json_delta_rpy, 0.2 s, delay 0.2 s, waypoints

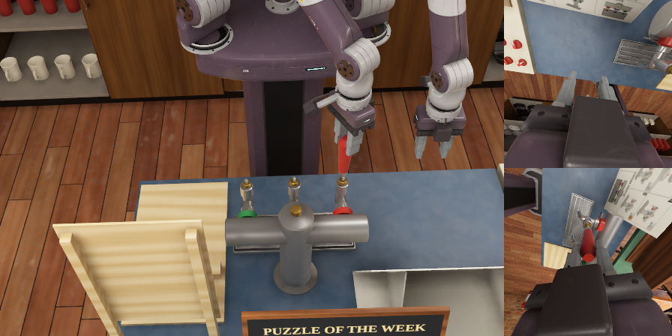R 385 121 388, 0 -1 -100, 87 50 0, 30. L 352 316 317, -1 0 -100, -1 -100 0, 44. Base. Camera 1235 -33 1326, -64 -4 -76, 0 100 -5

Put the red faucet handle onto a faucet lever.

{"right": {"position": {"x": 0.8, "y": -0.3, "z": -9.7}, "rotation": {"roll": 0.0, "pitch": 0.4, "yaw": -0.1}, "grip": 0.00}, "left": {"position": {"x": -0.1, "y": -0.3, "z": 0.1}, "rotation": {"roll": 0.3, "pitch": -0.3, "yaw": -0.8}}, "base": {"forward": 0.9, "left": 0.5, "turn_left": 0.1}}
